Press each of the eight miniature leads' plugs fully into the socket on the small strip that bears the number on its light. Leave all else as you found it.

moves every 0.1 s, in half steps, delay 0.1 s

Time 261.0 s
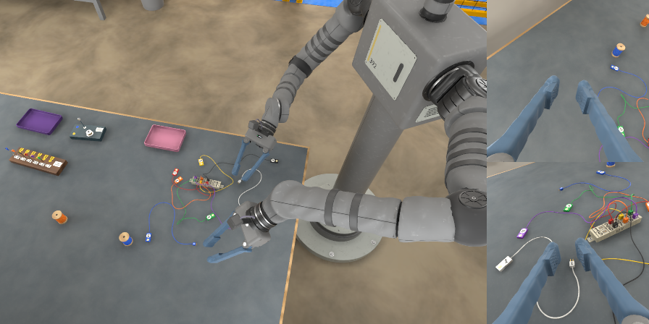C557 R493745392450543425417500555024e555736517 L476710317427564476468500595026e598639309

hold
hold
R498502499
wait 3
R500504500500502500492
R500510500
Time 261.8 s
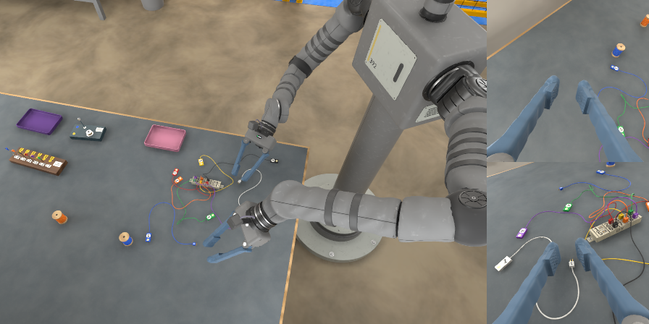C557 R493746392450543425417500555024e555736517 L476710317427564476468500595026e598639309

R501516498
R500520500
R500522500
R500524500
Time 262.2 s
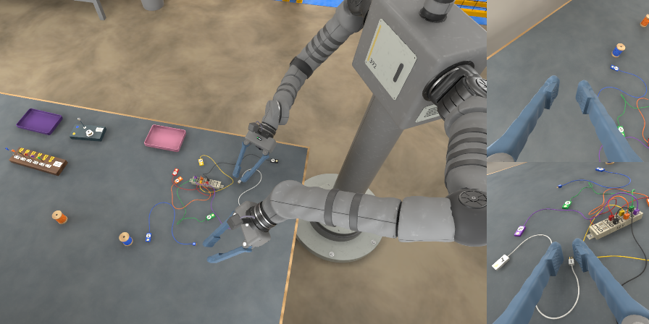C557 R493749392450543425417500556016e556737517 L476710317427564476468500595026e598639309

R500522500
R502518501
hold
R501510502
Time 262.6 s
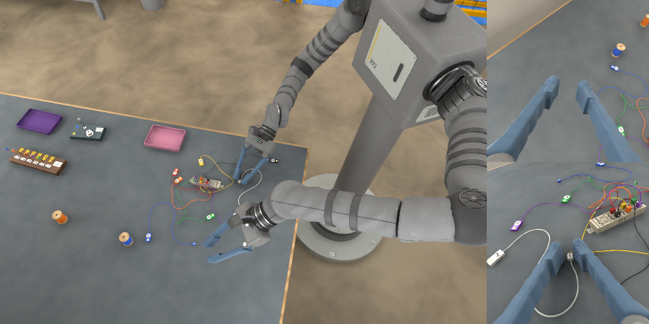C557 R493752392450543425417500556016e557737517 L476710317427564476468500595026e598639309

hold
hold
R501510502502500499492
hold
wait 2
